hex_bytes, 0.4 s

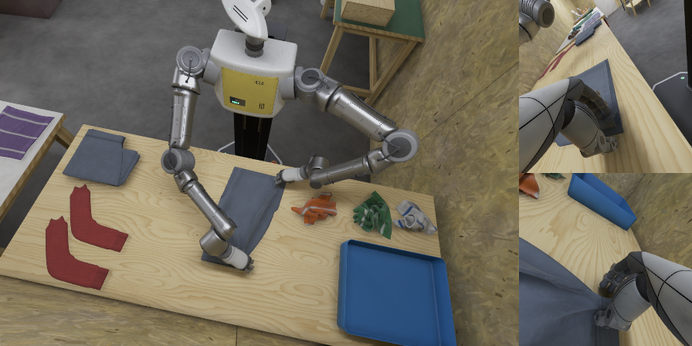R 10 1126 104, 6 100 -1, 86 -6 -51, 40, tips 14 22 134, 25 79 136, 6 79 135, -11 79 131. L 215 1126 484, -4 100 1, 100 4 -1, 40, tips 14 -23 134, 25 -79 135, 6 -79 135, -11 -80 131. Base. Camera 1150, 7 90 42, 100 -8 0

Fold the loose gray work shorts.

89A96E81E73F84C7FE9E78008008008008008008008008008008008007BA9878017457D97FD9EE800800800800800800800800800800800800800800800
